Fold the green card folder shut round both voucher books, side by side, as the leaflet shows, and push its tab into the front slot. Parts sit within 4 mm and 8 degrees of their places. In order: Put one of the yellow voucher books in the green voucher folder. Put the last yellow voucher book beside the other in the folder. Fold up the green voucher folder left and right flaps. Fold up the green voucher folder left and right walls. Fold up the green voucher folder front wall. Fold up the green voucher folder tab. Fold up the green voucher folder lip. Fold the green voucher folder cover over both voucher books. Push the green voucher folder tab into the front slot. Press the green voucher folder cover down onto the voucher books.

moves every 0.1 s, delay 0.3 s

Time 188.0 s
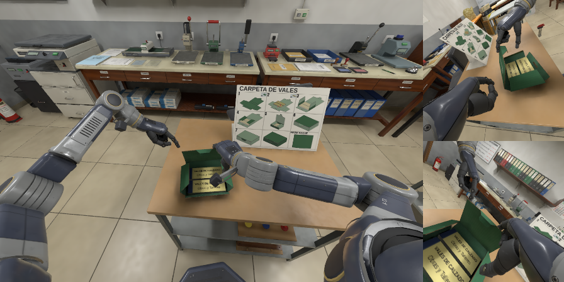C544 R509614343485593534462463585055t515499625i515594625m506544574r490540566l479539560e604588294 L450614358506598484406500465000t533422594i529390622m505460564r490462559l478462554e400580288

Lt499507508i497501500m500500501
Rm500500501 Lt496528523i493502501m501499503r500500501
Lt490561532i490503502m501499505r500499503l501500502
Lt487575521i491503502m501498508r500500503
Lt486560505i493503501m500498507r500498505l501499504
Ri500499501 Lt491535495m500498505
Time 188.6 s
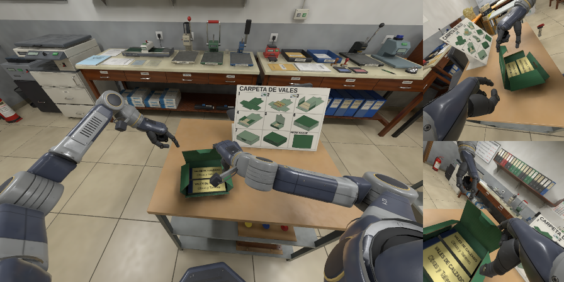C544 R509614343485593534462463585055t515499625i515594625m506544575r490540566l479539560e604588294 L450614358506598484407500464010t529450619i522391623m506459567r490462560l478462555e400580288

hold
Lr500499502
L501500500t499492501i500504501l500500501
L507500503499502500500t499482502i500512502r500500501
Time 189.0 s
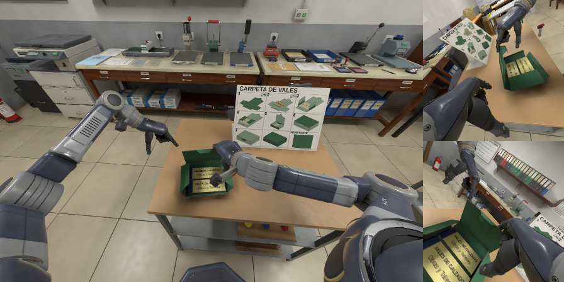C544 R509614343485593534462463585055t515499625i515595626m506544575r490540566l479539560e604588294 L450614358506598484407500464070t516511623i515394624m506457574r490460565l479461559e400580288

Ri501497500 L516501507498505500500i500512501
L529502513497508499500t500488500i500513500
Rm501500500 L539503517497510499500t500489500i500512500
Ri500499500 L546504514497509499500t500487500i500513500e546486528
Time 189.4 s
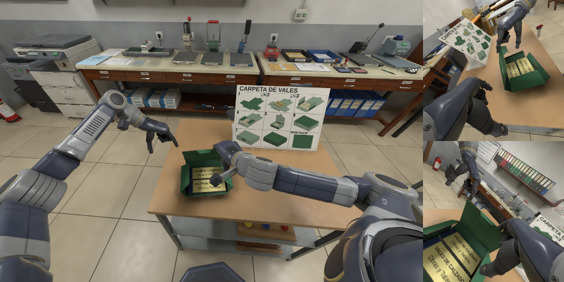C544 R509614343485593534462463585055t515499625i515594626m506544575r490540566l479539560e605588294 L454614360506598482405500468051t515497625i515405625m506457574r490460566l478461560e403579292

L549505509497506500500t500488500i500513500
L548505502498503500500t500491500i500512500
L545505495t500491500i500512500
Ri500501500 L535505489t500491500i500510500
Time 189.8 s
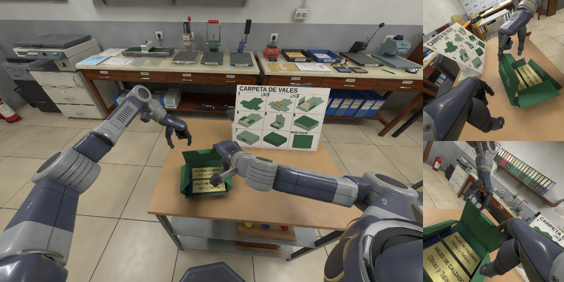C545 R508615343485593534462463585054t515499625i515593625m507544575r490540566l479539560e604588294 L476617366504597475402499481026t515481625i515424625m506457574r490460566l478461560e422574303

Rm499500499 L524505484t501497500i500505500
L512504482i500501500
L505502483500500499500t501495499i501506499m500500499r500500499l500499499e488506495
L502501488t500497500i500502500m500499500r499500500l501500500
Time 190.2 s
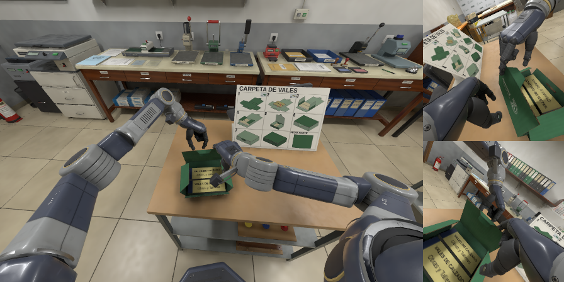C544 R509615343485593534462463585055t515499625i515594625m507544574r490540566l479539560e604588294 L490619361504597475402499481013t515473625i515434625m506457574r490460566l478461560e428577304

L500500493t500494499i500506499r500500499l501500500
L499500496t499500500i499499500m500500501r500500501
L499500498
hold
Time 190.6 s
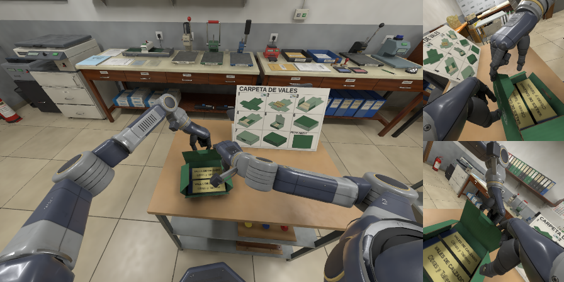C544 R509615343485593534462463585055t515499625i515594625m506544574r490540566l479539560e604588294 L491620357505597475402500481008t516470624i516437625m506456574r490460566l479461559e424580302

Rm500500501
Li500499500
hold
hold
L499499499
Ri499500500
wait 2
R501499500i500499500
R505497502
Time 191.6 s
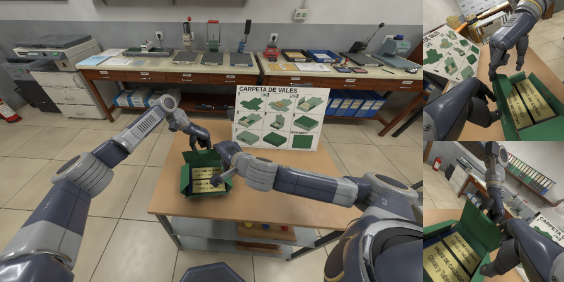C544 R509615343485593534462463585055t515499625i514595625m506544575r490540566l479539560e604588294 L491620357505597475402500481009t515470624i515436625m506456575r490460566l479461559e423580302

R513495504
R521494504m500500499
R527496501499501500500e521485479
R529499495498501499500
R520501483496501498500
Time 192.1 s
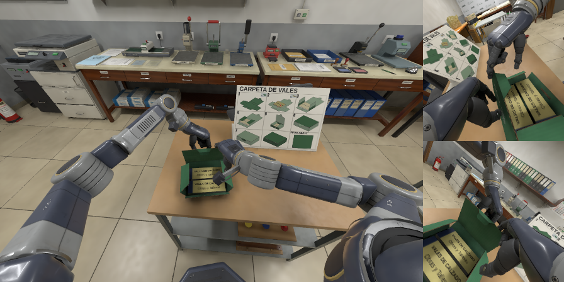C545 R513613344485593534462463585055t515499625i514594625m506544575r490540566l479539560e609586289 L491620357505597475402500481009t515470624i515436625m506456575r490460566l479461559e423580302

R509503474495502497500i501500500
R502504475495502497500
R498503481496502498500 Lt501501500
R498501489497501499500
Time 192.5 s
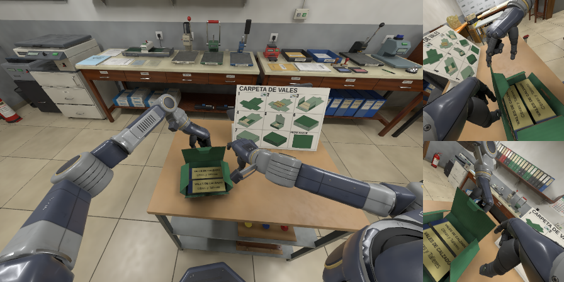C544 R523614338488595529463468588055t515499625i515594625m506544574r490540566l479539560e615581281 L490620357505597475402500481009t514471624i515436625m506456575r490460566l479461559e423580302

hold
hold
R499500499
Lt502501500
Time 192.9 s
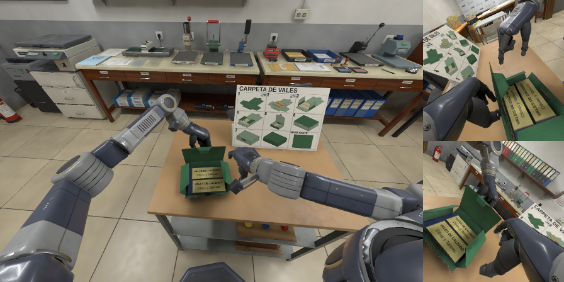C544 R523614333490596525464473589055t515499625i515594625m506544574r490540566l479539560e615582282 L491620357505597475402500481010t514471624i515436625m506456575r490460566l479461559e423580302

R498500499t500503500i500495500
R493501497500501500500t500511500i500487500
R485504495499502500500i500487500e485506521 Lt501500501
R473507492498504499500t500510500i500488500e471511538
R464510490497505498500t500510500i500495500e457517547
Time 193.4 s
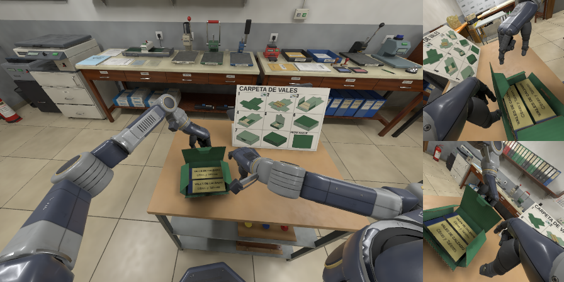C544 R522615333490596525465473590051t515501625i515591625m506544574r490540566l479539560e614583283 L491620357505597475402500481010t515471624i515436625m506456575r490460566l479461559e423580302

R460515490496506498500t500499500i500499500e448519545
R461519491496506498500t501509499i501488499m500500499r500500499l500500499e447519535
R468523494497505499500t500501500i500498500m500500501r500500501l500499500e458517521
R477526497498504499500t499504500m500500501r500500501l500500501
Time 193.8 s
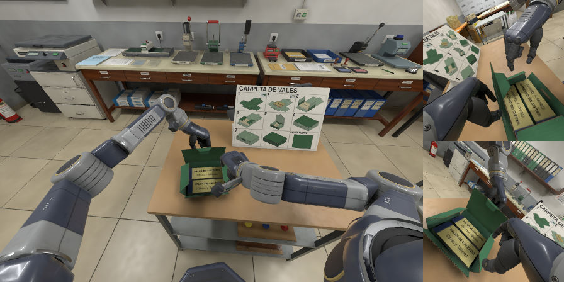C544 R510619330493597522470477593031t515515625i515577625m506544574r490540566l479539560e596589301 L491620357505597475402500481010t516471625i515436625m506456575r490460566l479461559e423580302

R487525499499502500500t499500500l500500501 Lt500500499
R494521500499501500500
R498516500
R499511500
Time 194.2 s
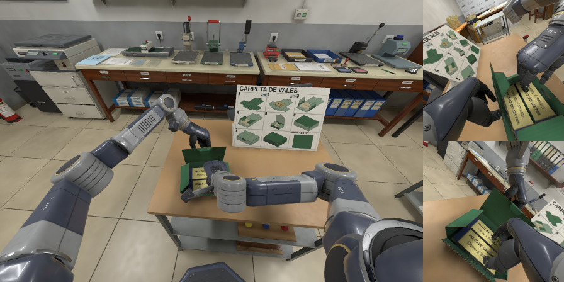C545 R498630328496598518476482595027t515517625i516575625m506544574r490540566l479539560e583596306 L491620357505597475402500481010t516471625i515436625m506456575r490460566l479461559e423580302

R500507501
R500504501
R500502501
R500501502
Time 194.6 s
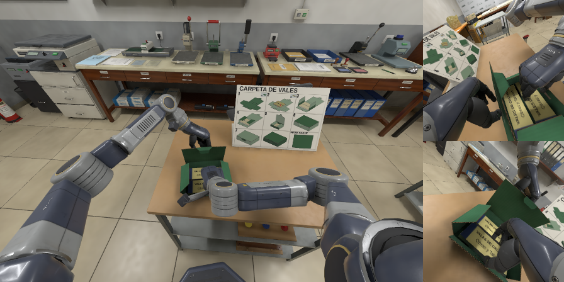C544 R497637328496599517477483596027t515518624i516575625m506544574r490540566l479539560e583598305 L491620357505597475402500481010t515471624i515436625m506456575r490460566l479461559e423580302

hold
R500500501 Lt500500501
R499499500t500501500
Re500497502
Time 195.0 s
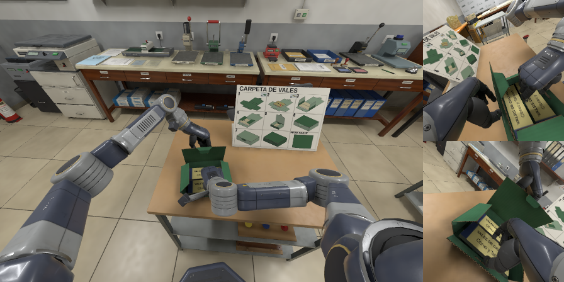C544 R497637329496599517477483596028t515517624i516575625m506544574r490540566l479539560e583598305 L491620357505597475402500481010t515471624i515436625m506456575r490460566l479461559e423580302

hold
hold
Rt501501500
hold
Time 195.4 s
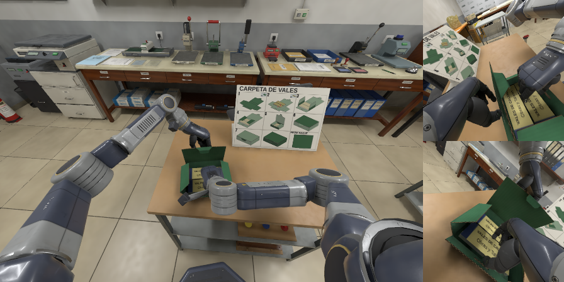C544 R497637330496599517477483596027t515517624i516575625m506544574r490540566l479539560e583598305 L491620357505597475402500481010t515471625i515436625m506456575r490460566l479461559e423580302

R500499498
R500497498t500501500
R502492495502500501500 Lt501501499
R504486489505500501500
R507484483508501502500
R510485478511501503500e503500498
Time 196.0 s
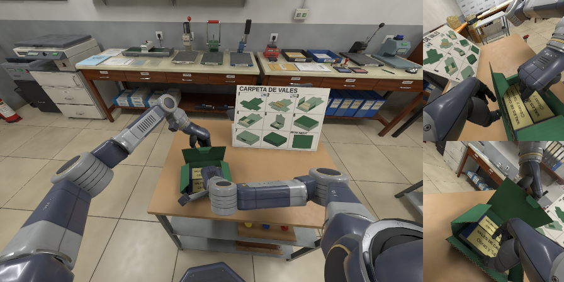C545 R497637329496598517477482596027t515518624i516575625m506544574r490540566l479539560e583598305 L491620357505597475402500481010t515471625i515436625m506456575r490460566l479461559e423580302

R510489479511501502500e502499500
R508493484509501501500
R504497489505501501500
Lt501500501
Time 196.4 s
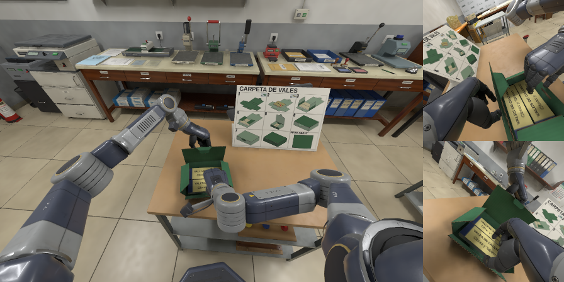C544 R500630322493595530479469593026t515518624i515575625m506544574r490540566l479539560e584598305 L491620357505597475402500481010t515471624i515436625m506456575r490460566l479461559e423580302

hold
hold
hold
R500499499
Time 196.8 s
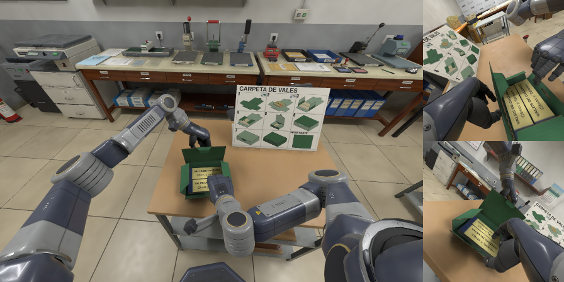C544 R502629319492593536480463591026t515518624i515575625m506544574r490540566l479539560e584598304 L491620357505597475402500481010t515471625i515436625m506456575r490460566l479461559e423580302

hold
R499499499501499500500 L498499499 B500500498
R497500500 L495499499500499500500 B499500496
R494500501500498500500 L491499500500498500500 B498500493
R491499501 L489500500500498500500t501500500 B497500490
R490499502500497500500 L486500500500497500500 B497499486
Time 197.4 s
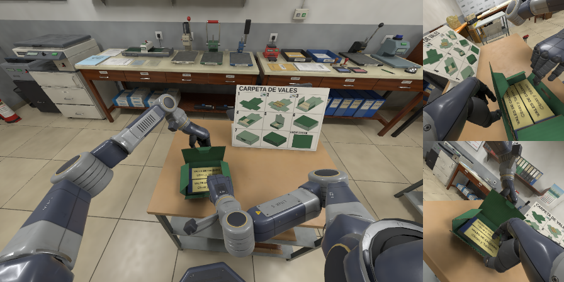C545 R501629319492593537479462590026t515518624i515575625m506544574r490540566l479539560e584598304 L490620357505597475402500481010t515471625i515436625m506456575r490460566l479461559e423580302

R488500502500496500500 L484499500500497500500 B496499484
R487500503500496500500 L482499501500496500500t500500499 B495500483
R485499503500496500500 L480499501500496500500 B495500481
R484499502500496500500 L478499500500496500500 B495499479
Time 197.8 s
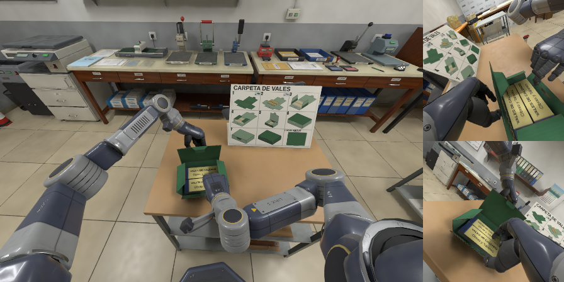C544 R497629320490593536475463589026t515518624i515575625m506544574r490540566l479539560e582598306 L484620358506597475403500477010t515471625i515436625m506456575r490460566l479461559e419581300

R484500502500496500500e491498506 L478500500500496500500 B495499478
R485500503501496500500e491496507 L478500500500496501500t500500501 B495499478
R483499503501495501500e491496506 L478500499500496500500 B494500478
R483499502500495501500 L478499499500495500500e487499493 B494500479
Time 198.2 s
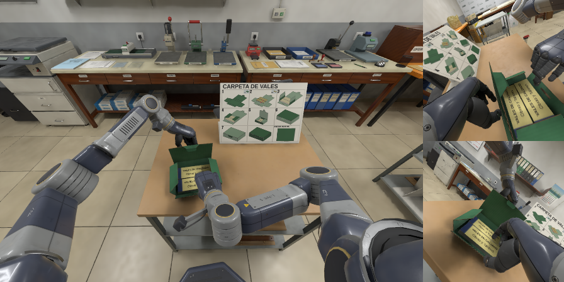C544 R490629322488593535470463588026t515518624i515575625m506544574r490540566l479539560e577598308 L474620358508597476404500470010t515471624i515436625m506456575r490460566l479461559e413582297

R484499501500496500500 L478499498500496500500e488498493 B495499479
R486499501500496500500 L480499498500496500500t501500500 B496499480
R487500501500497500500 L483500499500496500500 B496500482
R489500501500497500500 L485500499500497500500 B496500484
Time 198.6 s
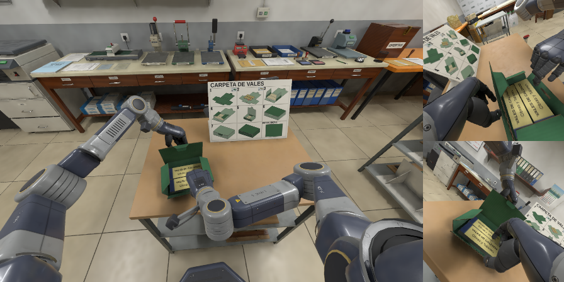C544 R482629323486593535464462585026t515518624i515575625m506544574r490540566l479539560e573597311 L465620359509597476407500464009t515471625i515436625m506456575r490460566l479461559e408582293

R490499500500497500500 L486500497500498500500 B496499487
R492499500500498501500 L489499497500498500500 B497499490
R495499499500498501500 L493499498 B498500492
R497500499 L496499499500499500500t501501500 B499500495
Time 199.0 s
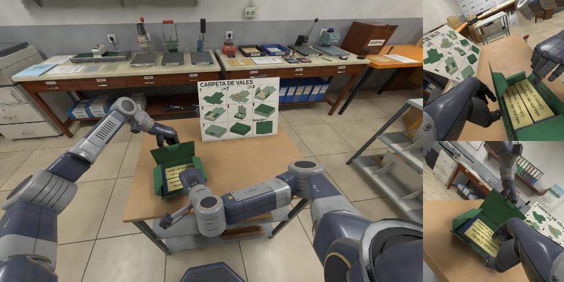C544 R477629324484593534459463583026t515518624i515575625m506544574r490540566l479539560e569597312 L457620358511597477409500459009t515470624i515436625m506456575r490460566l479461559e404583290

hold
hold
hold
R502501497501500501500t500504500i500496500
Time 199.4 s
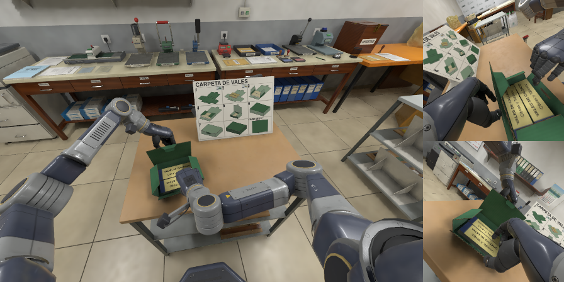C544 R475629324483593533458463583026t515518624i515575625m506544574r490540566l479539560e569597312 L455620358511597477409500458010t515471624i515436625m506456575r490460566l479461559e403583289

R503502495503500501500t500512500i500489500
R505504493505501502500t500508500i500491500
R506507492507502503500t501511498i501490498m500500499r500500499l500500499
R507509491509502504500t500502500i500497500m500500499r500500499
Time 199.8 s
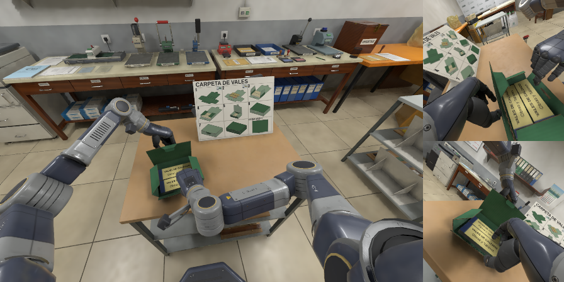C544 R476629323482592535459461582020t515523625i516571625m506544574r490540566l479539560e570598311 L455620358511597477409500458010t515471624i515436625m506456575r490460566l479461559e403583289

R507510492511501505500t500508498i500492498
R506511495512500506500t502520493i503480493m500500497r500500497l501500498
R504512498513500507500t500502500i500498500m500500501r500500501l501500500e501504497
R501510502512500506500t500507498i500494498m500500499r500500499l500500499e498502499
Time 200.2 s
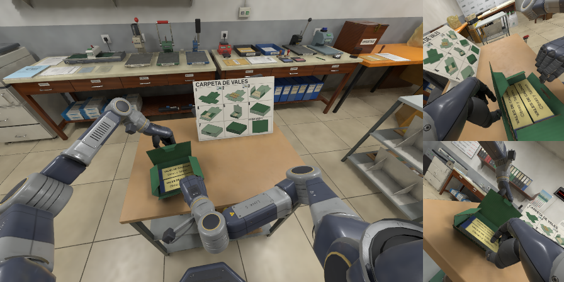C544 R479633320477584550464445575003t516534623i516559624m506544573r490540565l478539559e571601308 L455620358511597477409500458010t515471624i515436625m506456575r490460566l479461559e403583289

R499506506510500504500t499490503i498510503m500500502r500500502l500500501
R498503508506500503500 L502500498
R498502507503500502500t499490503 L505501496
R499500505t499496501 L508502494
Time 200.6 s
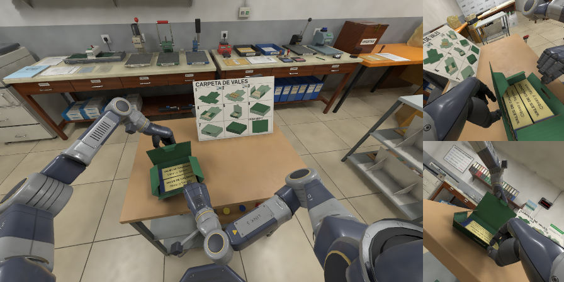C544 R478637323470572563469431565000t516536623i516557624m506544573r490540565l479539559e571603307 L455620358511597477409500458010t515471624i515436625m506456575r490460566l479461559e403583289

Rt500499500 L510503492500501500500
R500499500 L512504490
L511506490
L508505492t501499500
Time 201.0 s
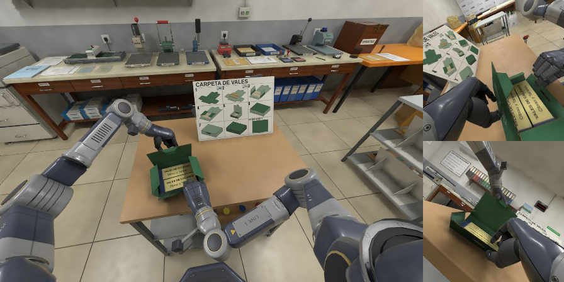C544 R478637325470571564470429564008t515530624i516562625m506544574r490540566l479539559e571603307 L459621355511597477409500459010t515472624i515436625m506456575r490460566l479461559e403584288

L506503494
hold
L501501498
hold
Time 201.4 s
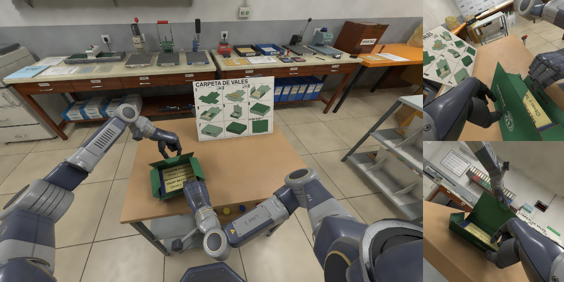C544 R478637325470571564470429564009t515529624i516562625m506544574r490540566l479539559e571603307 L462623353511597477409500459010t514472624i515436625m506456575r490460566l479461559e402587287

hold
Rt500501500
Lt502498500
R501500500t500502500
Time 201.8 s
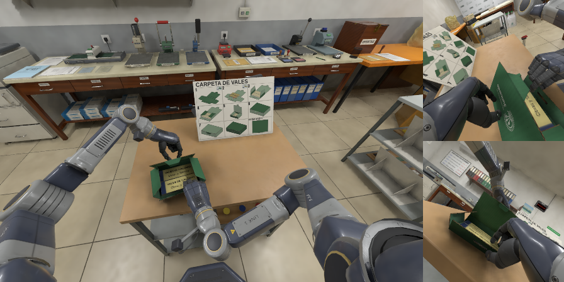C544 R478637325470571564470429564009t515529624i516562625m506544574r490540566l479539559e571603307 L462623353511597477409500459010t514471624i515436625m506456575r490460566l479461559e402587287

hold
hold
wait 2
L500498498500499500500t503499500
L500496498
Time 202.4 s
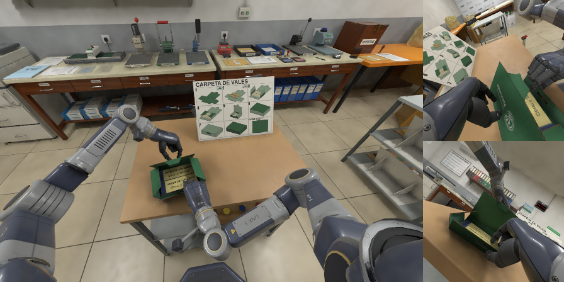C544 R478637325470571564470429564008t515530625i516562625m506544574r490540566l479539559e571603307 L462623353511597477409500459010t514471624i515436625m506456575r490460566l479461559e402587287

L500492496500499500500
L500487493500499500500
L501487491500499500500
L502490490500499500500t501500500
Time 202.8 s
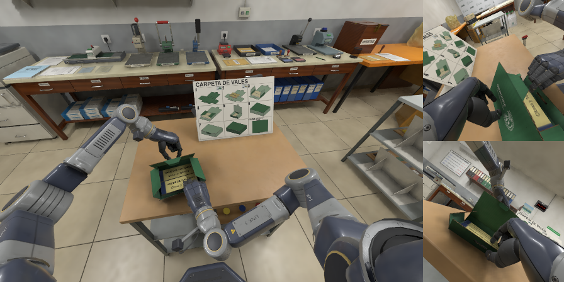C544 R478637325470571564470429564008t515530625i516562625m506544574r490540566l479539559e571603307 L462621352511597476409500458009t516470624i515436625m506456575r490460566l479461559e401587286

L502497490
L502504491t501501500
L502511492t501500500e497504495
L502514492t501501500
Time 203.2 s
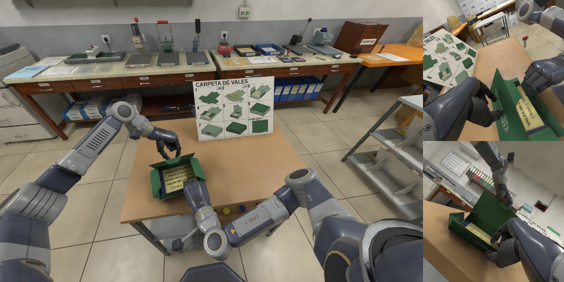C544 R478637325470571564470429564008t515530625i516562625m506544574r490540566l479539559e571603307 L462618348511597477410500457009t516470624i515436625m506456575r490460566l479461559e399587284

L502515493
L502515494
L502513495
L501510495
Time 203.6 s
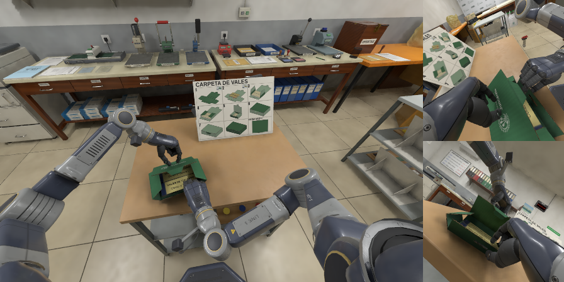C544 R478637325470571564470429564008t515530625i516562625m506544574r490540566l479539559e571603307 L463623346511597476410500457008t516470624i515436625m506456575r490460566l479461559e398589282

L501507496t499502501
L501505498
Ri499503501 L501504498t499503501
hold
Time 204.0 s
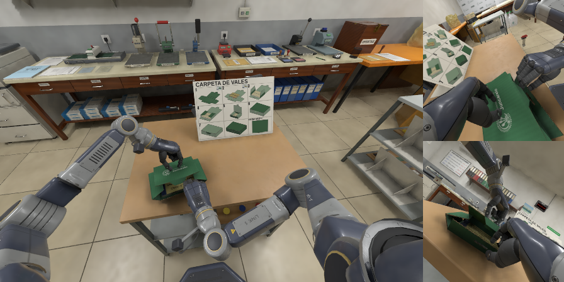C544 R478637325470571564470430564007t515530625i516561625m506544574r490540566l479539559e571603308 L463627344511597477410500457008t516470624i515436625m506456575r490460566l479461559e398592280

Ri499504501
Ri499504501 Lt500504500
Rt500501499i499505501
hold
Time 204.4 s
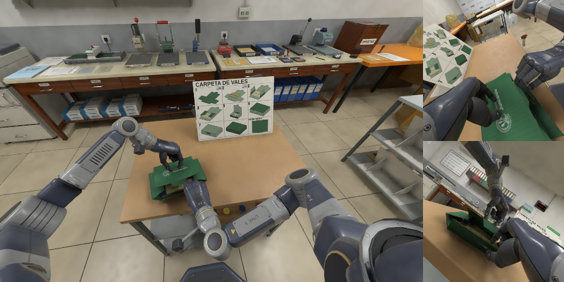C544 R478637325470571564470429564007t515530624i515561625m506544574r490540566l479539559e571603307 L463628344511597477410500457008t515470624i515436625m506456575r490460566l479461559e398592280

R501498499 Lt500504501
R503497497 Lt500499500i500501500m500500499r500500499
R506496493501498500500 Lt501494499i501506499m500500497r500500497l500500498
R508494489501495500500 Lt501489497i501510497l500500497
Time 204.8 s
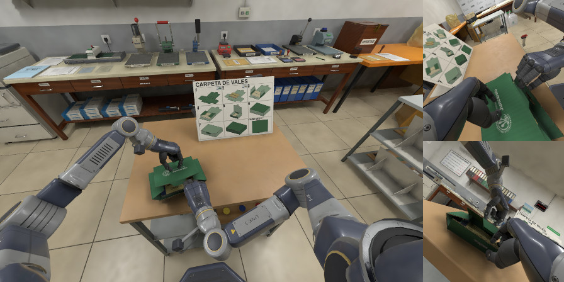C544 R478637325470571564470429564008t515531624i515564626m506544574r490540566l479539559e571603307 L463628344511597477410500457009t515471624i515436625m506456575r490460566l479461559e398593280

R508492486500494500500t500499501i500499500 Lt501491498i501508498m500500497r500500497
R506492484500495500500i500498500 Lt499506502i499493502m500500502r500500502l500500502
R503493486501497500500i500498499 Lt499511503r500500502l500500502
R501495490 Lt499512503r500500502
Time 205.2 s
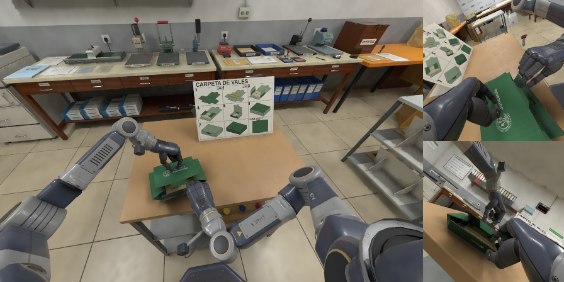C544 R481635321466570562466429562009t515531624i515565626m506544574r490540566l479539559e575599308 L463628344511597476410500457000t516462622i517445623m506456571r490460563l479461557e398593280

R500498494 Lt499508501i499496500l500500501
R500499498
Li500499500
Li500501500
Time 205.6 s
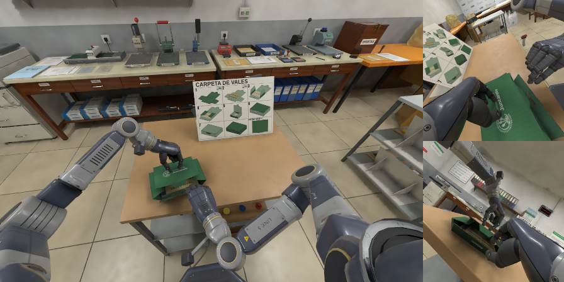C544 R482633316464570562465428560009t515530625i515563625m506544574r490540566l479539559e575599308 L463628344511597477410500457012t515473625i515435625m507456574r490460566l478461559e398593280

Rt500496500i500505500 Lt500501500i500501500
R499499499501500501500t500487500i500513500 Lt499500500
R498498499t500480500i500520500e497498503 Lt500499500
R496497499
R495496500 Lt500498500
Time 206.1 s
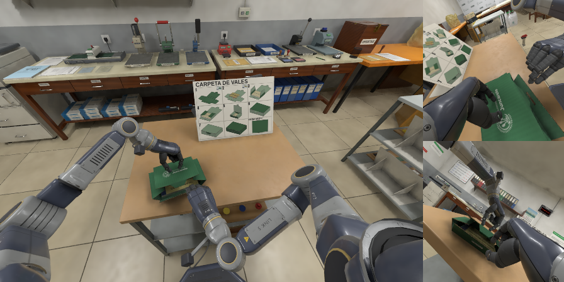C544 R481632316464569562465428560016t515525625i515568625m506544574r490540566l479539559e575600308 L463628344511597477410500457013t515474625i515436625m507456574r490460566l478461560e398593280

R494497500
R494496500 Lt500498500
R493496500501500501500 Lt500497500
R493496502
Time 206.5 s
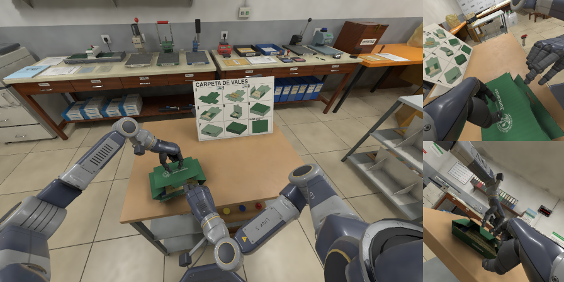C544 R480631317464569562465428560039t515510625i515584625m506544574r490540566l479539559e573600309 L463628344511597477410500457012t515473625i515436625m507456574r490460566l478461560e398593280

R491498505500500499500
R490501508498500499500
R490504510497500499500
R491505511496500498500 Lt499498499
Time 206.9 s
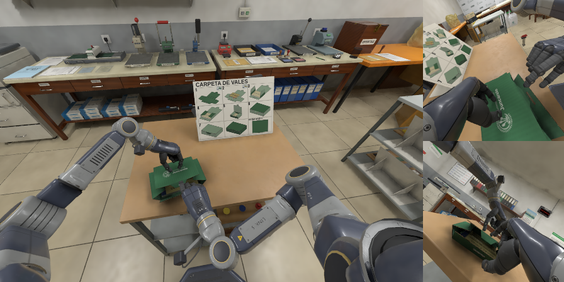C544 R476630318464569563465427559040t515509625i515584625m506544574r490540566l479539559e571601309 L463628344511597477410500457010t515471625i515436625m507456574r490460566l478461560e398593280

R493505510496500497500
R496505509496500498500 L500499500
R498504506497500499500 L499497502
R499503504498500499500 L498494505t500501500
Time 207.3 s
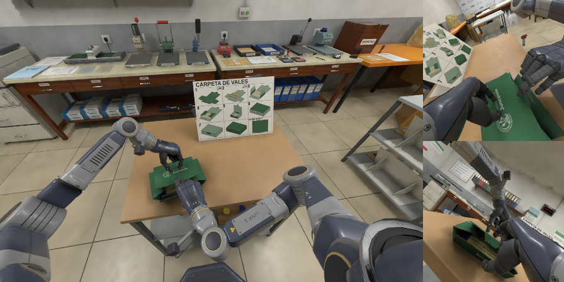C544 R471632323466573559463432563040t515509625i515584625m506544574r490540566l479539559e569601309 L463628344511597477410500457009t515470624i515436625m507456574r490460566l478461560e398593280

R500501502499500499500 L495494513
R500501500 L491496523500501500500
Ri500500501e499497503 L488504529500503500500t501501500
L488512531500504500500
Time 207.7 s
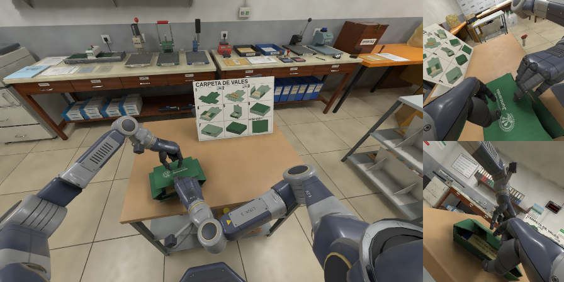C544 R471634325467576556462435566040t515509625i515584625m506544574r490540566l479539559e569600310 L462627346511597477410500457009t514470624i515436625m507456574r490460566l478461560e399591282

L491517523
Ri500499500 L495519512501502501500
L498515504
Ri500498500 L500509500
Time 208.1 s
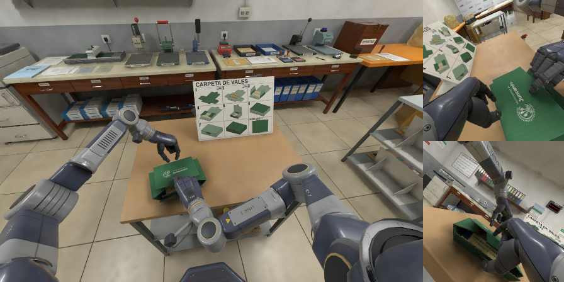C545 R471634325467576556462435566041t515509625i515585626m506544574r490540566l479539559e569600310 L457631359511596475408500461010t515471624i515436625m507456574r490460566l478461560e407587290

Le500499501
L501501498500500500500
hold
Ri500498499 L500499499
